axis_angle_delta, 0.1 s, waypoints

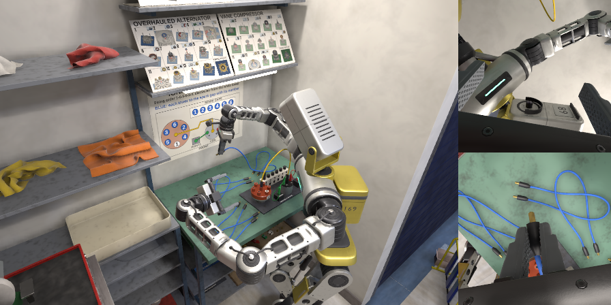R 444 -297 322, 21 6 -98, 26 -97 -1, 13. L 388 37 345, -69 -71 -13, 41 -53 74, 110. Base. Camera 342 911 1043, 4 -86 -52, -100 -5 -1

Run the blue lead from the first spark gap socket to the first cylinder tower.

right position: -6.5 4.1 1.7; rotation: -0.30 0.88 0.37 17.5; gripper: 0.0
left position: 0.0 0.0 0.0; rotation: 0.30 -0.93 0.22 0.6
base: 0.0 0.0 0.0
